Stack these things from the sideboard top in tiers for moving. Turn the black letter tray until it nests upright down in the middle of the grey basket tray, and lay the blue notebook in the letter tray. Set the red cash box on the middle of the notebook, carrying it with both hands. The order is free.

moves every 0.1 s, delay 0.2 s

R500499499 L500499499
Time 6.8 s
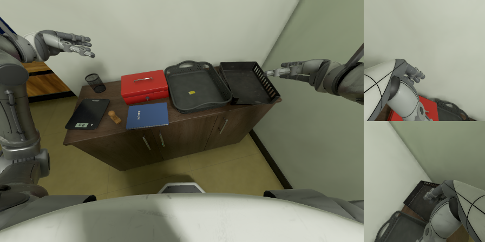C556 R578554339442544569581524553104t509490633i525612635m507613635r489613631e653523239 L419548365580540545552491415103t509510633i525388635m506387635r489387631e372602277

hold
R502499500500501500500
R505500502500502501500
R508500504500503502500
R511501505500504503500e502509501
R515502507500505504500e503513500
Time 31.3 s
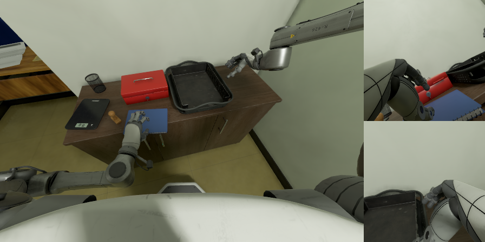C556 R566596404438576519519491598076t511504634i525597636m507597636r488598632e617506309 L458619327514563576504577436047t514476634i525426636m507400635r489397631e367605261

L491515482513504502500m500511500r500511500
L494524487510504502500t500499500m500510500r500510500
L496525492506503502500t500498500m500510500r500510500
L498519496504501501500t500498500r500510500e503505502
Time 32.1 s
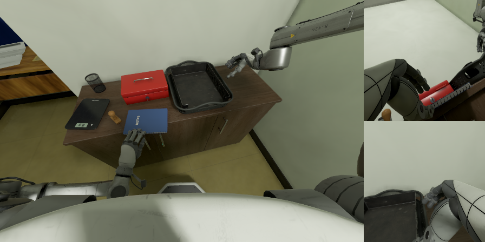C556 R566596404438576519519491598076t511504634i525597636m507597636r488598632e617505309 L454629318519541589496591459032t515473634i525427635m507423635r489422631e363602252

L500500500t500496499i500501500m500502500
L500503501502499500500t499507501i501495501
L501506502504499501500
L502509504506498501500
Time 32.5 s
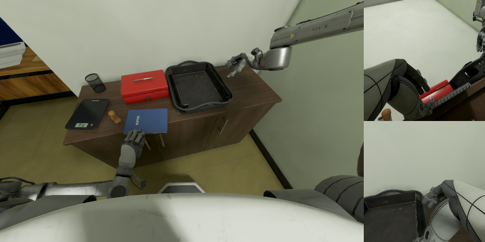C556 R566596404438576519519491598076t511504634i525597636m507597636r488598632e617505309 L454629318518541589496591459023t516467633i524430635m507426635r489425631e362602252

L502511507508497501500
L501509511506497501500
L500505515504498501500
L499502515
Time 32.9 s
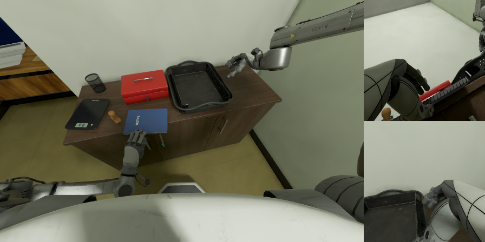C556 R566596404438576519519491598076t511504634i525597636m507597636r488598632e617505309 L454633321515533593496594468029t515472634i525427635m507427635r489425631e366606253

L499500514t500499500i500501500r500502500
L499499513t501496500i500503500m500504500r500504500
L499499511t501492499m500501500
L499499506t500500501i500500501r500501500
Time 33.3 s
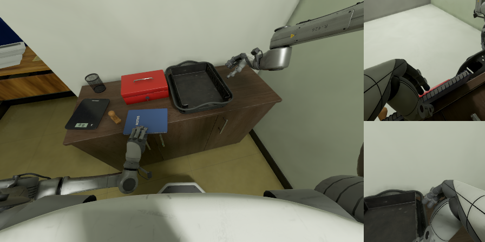C556 R566596404438576519519491598076t511504634i525597636m507597636r488598632e617505309 L454634327514531594496595470028t515472634i525427635m507427635r489427631e368608256

Lt500500501i500501500m500501500r500501500
Lt500492498i499506499m500503500
Lt500499500i500503500m500500501r500502500
Lt500498500i500504500m500502500r500505500
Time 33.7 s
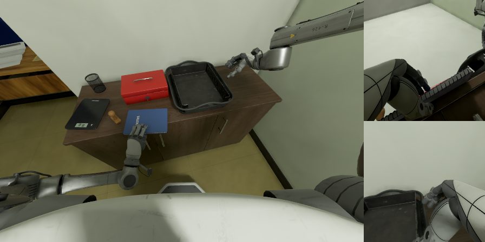C556 R566596404438576519519491598076t511504634i525597636m507597636r488598632e617505309 L454634330514531594495595470023t515469634i525430635m507429635r489429631e368608258

Lt500503500i500504500m500505500r500505500
Lt500502500i500505500r500505500
Li500505500m500505500r500505500
Li500499500m500505500r500505500
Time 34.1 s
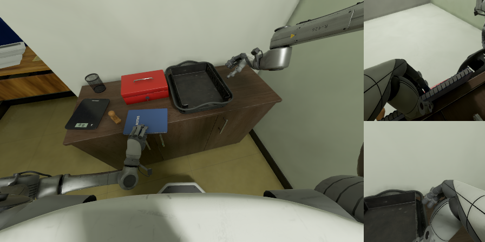C556 R566596404438576519519491598076t511504634i525597636m507597636r488598632e617505309 L454634330514531594495595470016t516467634i525435635m507433635r489434631e368608258

Lm500505500r500505500
Lt500498500i500503499m500501500r500501499
Lt501485496i499511497m500503498r500504499
Lt503473490i498517494m499507496r500505498
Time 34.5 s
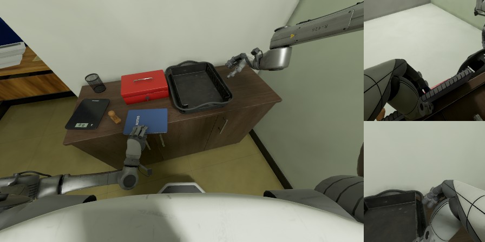C556 R566596404438576519519491598076t511504634i525597636m507597636r488598632e617505309 L454634330514531594495595470016t515468634i525435635m507437636r489439632e368608258

L500499499t503468486i497520492m499510495r500506498
L500494499501500500500t503469487r500506497
L500488499503500500500t503468486i495520492e498496505
L501482500504500500500t503468486r500505498
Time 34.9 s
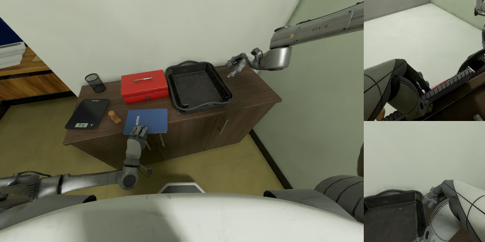C556 R566596404438576519519491598076t511504634i525597636m507597636r488598632e617505309 L454633330514530594495595470009t516465633i527439635m506438635r489439631e368608258

L502479502504500500500t503468486
L502476507503500500500t503469487i498520491
L503474511502500500500t503470487i499521490
L504475515t502471487
